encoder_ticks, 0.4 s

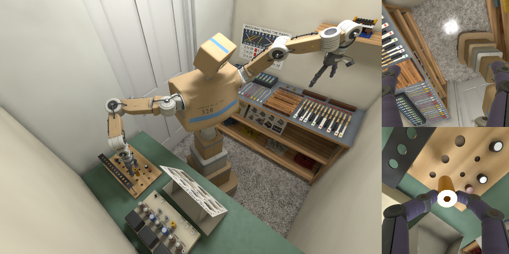R joints 78 122 -105 111 -64 -3 -71, 65 -602 166, 0 0 -100, -85 52 0, 19, tips 0 -16 144, 0 20 146. L joints 148 2 147 44 -44 113 -162, 388 436 647, 0 0 -100, 0 -100 0, 126, tips 0 75 146, 0 -74 147. Torso joints 626. Base. Camera 798 -489 1227, -61 27 -74, 47 88 -7
2936,3432,858,3309,1316,2017,1242,19,0,-16,144,0,20,146,3731,2070,3716,2552,1548,3333,210,126,0,75,146,0,-74,147,626,0,0,2048

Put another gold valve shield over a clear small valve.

2941,3245,958,3278,1223,2023,1346,4,0,18,122,0,-31,108,3732,2070,3713,2549,1552,3337,211,126,0,75,146,0,-74,147,625,0,0,2048
